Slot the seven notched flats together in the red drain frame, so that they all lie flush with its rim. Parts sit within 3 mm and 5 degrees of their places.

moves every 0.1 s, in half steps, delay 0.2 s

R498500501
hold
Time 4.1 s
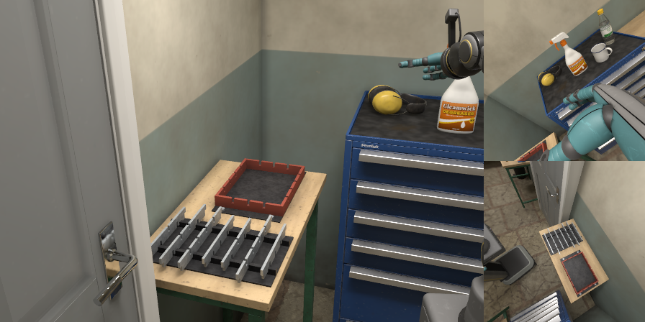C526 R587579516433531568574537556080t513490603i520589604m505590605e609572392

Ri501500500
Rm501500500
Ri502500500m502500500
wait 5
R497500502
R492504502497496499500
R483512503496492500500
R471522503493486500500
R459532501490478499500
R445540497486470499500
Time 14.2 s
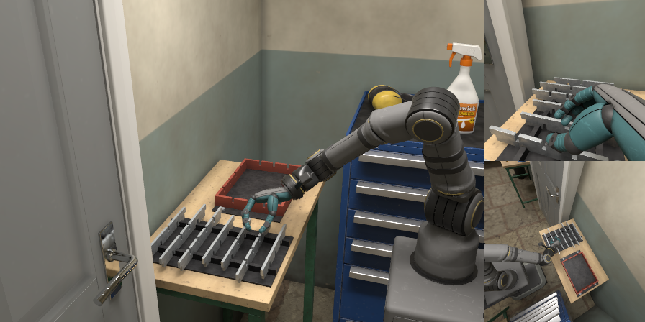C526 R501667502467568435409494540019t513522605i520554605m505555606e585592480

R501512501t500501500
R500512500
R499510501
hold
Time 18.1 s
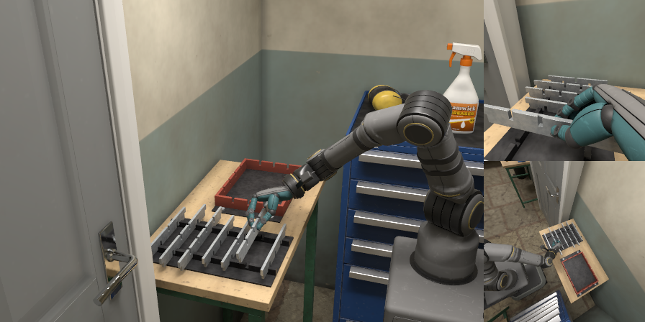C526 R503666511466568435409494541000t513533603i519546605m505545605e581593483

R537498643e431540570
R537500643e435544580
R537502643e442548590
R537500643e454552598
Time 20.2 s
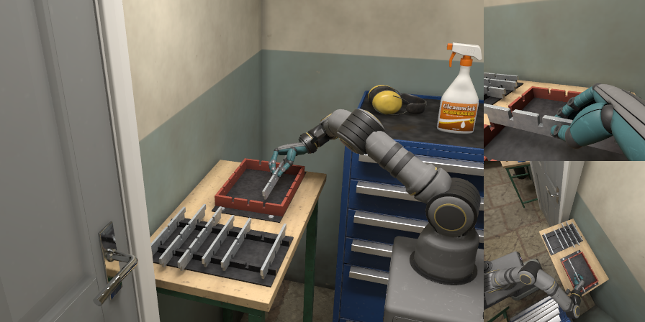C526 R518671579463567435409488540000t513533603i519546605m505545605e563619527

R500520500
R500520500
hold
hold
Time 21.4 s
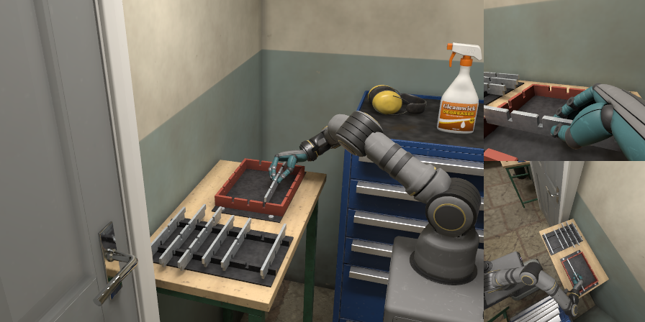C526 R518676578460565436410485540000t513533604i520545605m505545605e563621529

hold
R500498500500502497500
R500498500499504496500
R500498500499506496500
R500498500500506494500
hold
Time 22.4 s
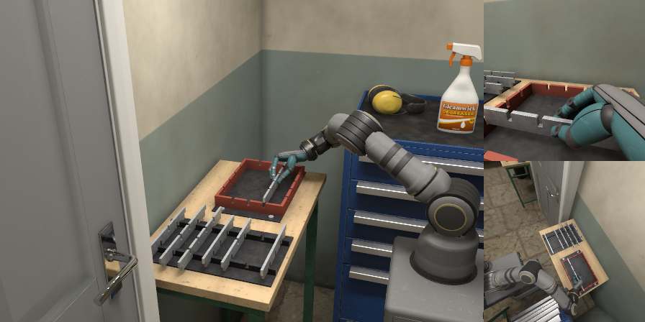C526 R518676578460567437411488543000t513533604i520545605m505545605e563620527

R501512501
R500512500
R500512500
R500510500
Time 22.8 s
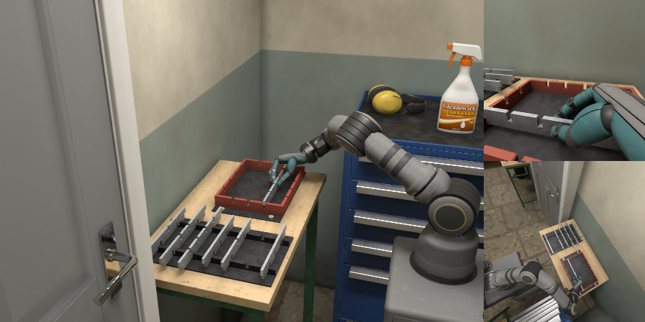C526 R518679579460566437411488543000t513533604i520545605m505545605e562621528

R500508500
R500506500
hold
hold
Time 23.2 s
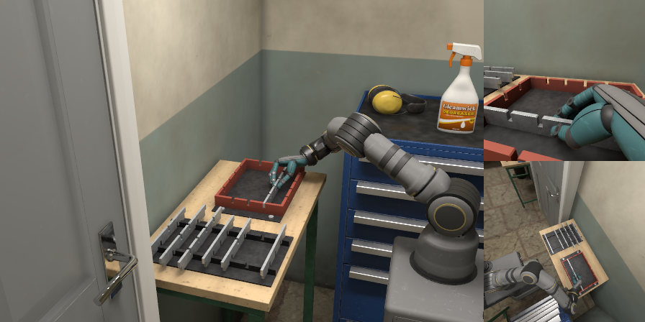C526 R518680579460566437411488543000t513533604i520545605m505545605e562622528

Rt504534479i494480489m498482488
Rt502518493i497490496m499491495
R500498500t500499500i499500500m500499500
Ri500501500m500501500e494504497
R500494497t500499500i500501500m500501500
R500480497t500499499i500502499m500502499
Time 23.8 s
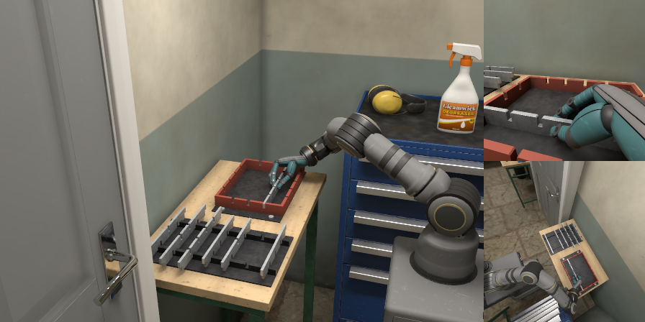C526 R518680579460566437411488543002t513531604i520546606m505546606e562622528

R497462497t500498499i500503499m500503499
R489436486t500494500i500507500m500507500
R475422469i500506500m500506500
R455434443t500496501e499454439
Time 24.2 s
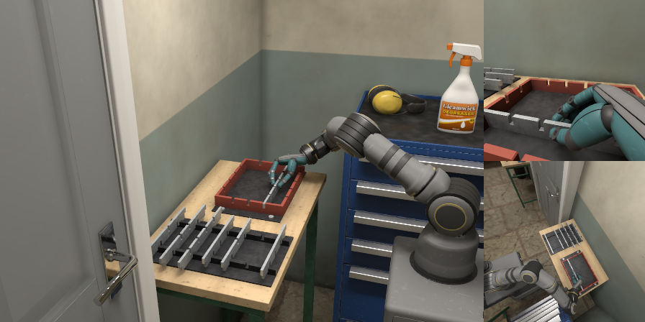C526 R518677578460566437411488543006t513529603i520549605m506549605e562619526

R439458420499498499500i500501500m500501500e494460428
R426480404e490468424
R421492399497498497500e491472422
R419496397e494476425
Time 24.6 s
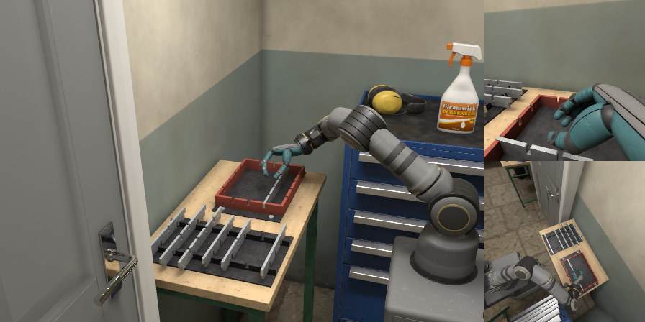C526 R511667569461567436410488543016t513524604i520554605m506554605e562612515

R419498397497498497500e498480429
R419500397e499482434
R421500396e501486438
R421500396497498497500e502490439
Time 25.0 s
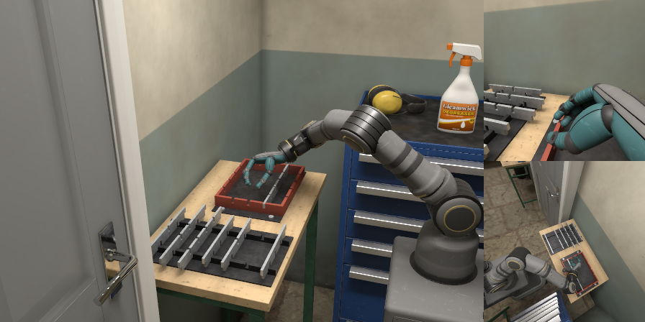C526 R498667552462566435410490542016t513524604i520554605m506554605e561608504

R419498397e502494445
R419500397e502498448
R419502397499500499500e499502450
R421506399499500499500e495508455
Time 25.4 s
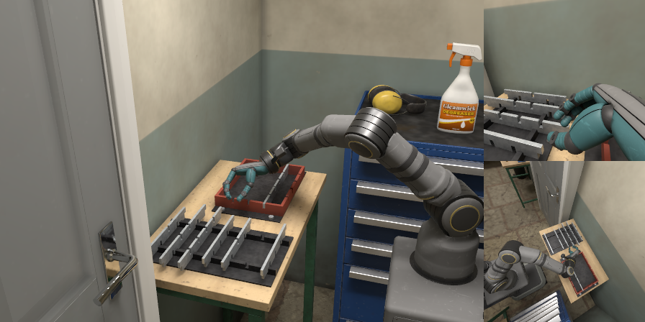C526 R485667535464566434409492541016t513524604i520554605m506554605e561607494

R428510406499500499500e492512460
R441516426499500499500
R461518449
R478514471
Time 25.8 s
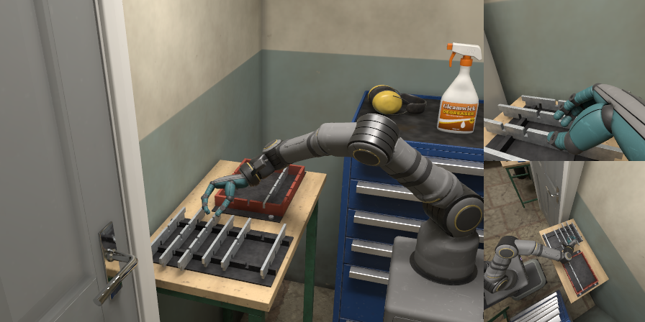C526 R472668519465566433409493541016t513524604i520554605m506554605e560609488

hold
hold
hold
hold
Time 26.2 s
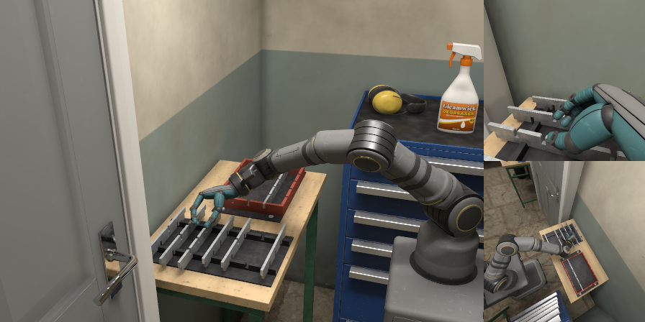C526 R468670513465566433409494541016t513524604i520554605m506554605e560610486

hold
hold
hold
R501498504
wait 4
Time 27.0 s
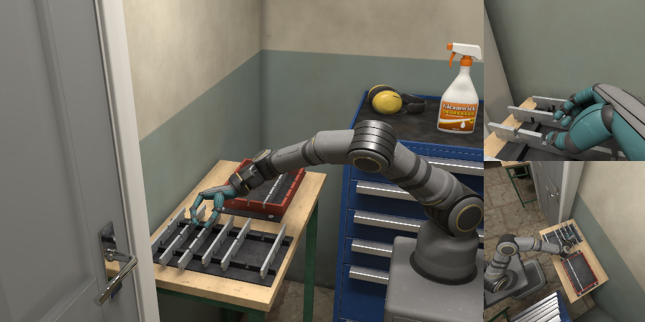C526 R468670514465566433409493541016t513524604i520554605m506554605e560610486

R500514500499498499500
R499530501
R499544501
R500548503t500503500i500497500m500497500
R501538501499500501500t500505500i500495500m500495500
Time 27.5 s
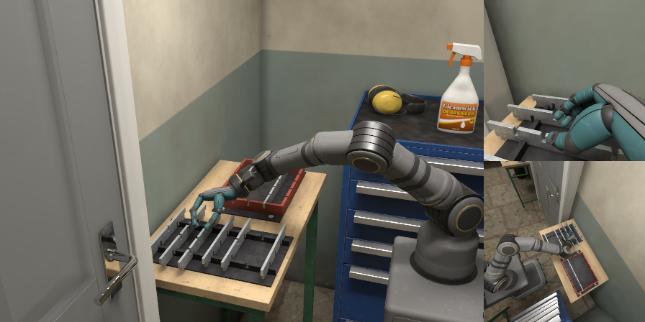C526 R468673514466566433409494540016t513524604i520554605m506554605e558612487

R501526501i500495500m500495500
Rt500505500i500495500m500495500
Rt500504500i500495500m500495500
Rt500504500i500495500m500495500
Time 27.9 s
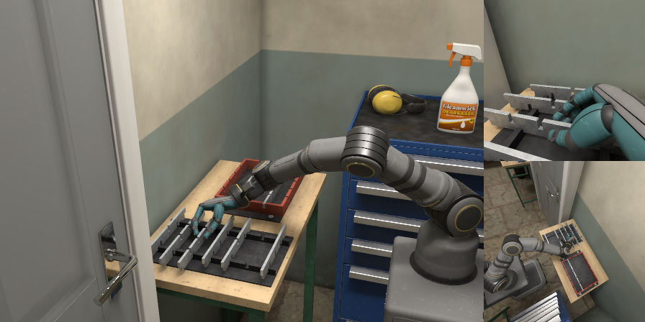C526 R468679514466565432409494540008t513529604i520549605m506549605e556614488

Rt499500500i500494500
Rt501515494i498493497m499493496
Rt504530484i496486492m498486491
Rt506540473i494482488m498482487
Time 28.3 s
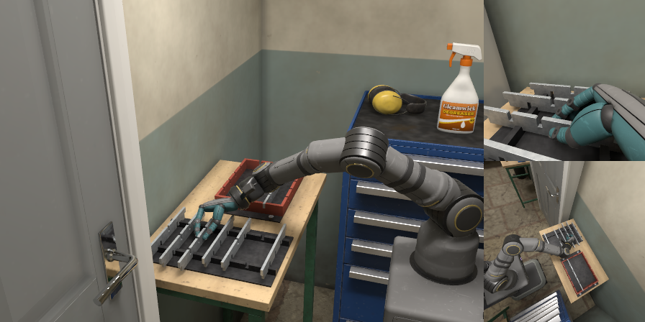C526 R468679514466565432409494540003t513530605i521545606m506546606e556614488

Rt506538475
Rt506538475i493481490m497481488
R501494501
R501478501
